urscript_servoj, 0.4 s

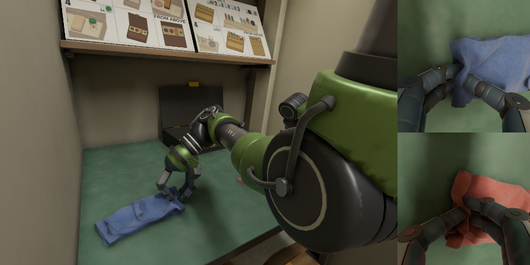R joints -3 -1 96 -27 -89 -103, 466 -222 21, -5 20 -98, -26 94 21, 0, tips 0 -5 140, 12 8 143, -12 10 144. L joints -16 4 86 -51 -98 -83, 481 224 20, 2 20 -98, 8 98 21, 0, tips 0 7 140, 12 -10 144, -12 -10 144. Torso joints 694. Base. Camera 76 388 355, 82 -48 -31, -49 -87 4
servoj([-0.0554, -0.0096, 1.6725, -0.4762, -1.5490, -1.8039]) # right
rq_move(255) # right
set_thumb([0.000, -0.005, 0.140]) # right
set_index([0.012, 0.008, 0.143]) # right
set_middle([-0.012, 0.010, 0.144]) # right
servoj([-0.2784, 0.0666, 1.4975, -0.8957, -1.7147, -1.4408]) # left
rq_move(255) # left
set_thumb([0.000, 0.007, 0.140]) # left
set_index([0.012, -0.010, 0.144]) # left
set_middle([-0.012, -0.010, 0.144]) # left
set_torso([0.694])
set_base([0.000, 0.000, 0.0000])

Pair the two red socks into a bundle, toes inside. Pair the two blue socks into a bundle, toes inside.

servoj([-0.0650, -0.0110, 1.6783, -0.4759, -1.5575, -1.7976]) # right
set_thumb([0.000, 0.011, 0.132]) # right
set_index([0.012, -0.007, 0.137]) # right
set_middle([-0.012, -0.006, 0.136]) # right
servoj([-0.2691, 0.0644, 1.5030, -0.8982, -1.7101, -1.4501]) # left
set_thumb([0.000, -0.009, 0.132]) # left
set_index([0.012, 0.007, 0.137]) # left
set_middle([-0.012, 0.006, 0.137]) # left
set_base([0.000, 0.000, 0.0003])
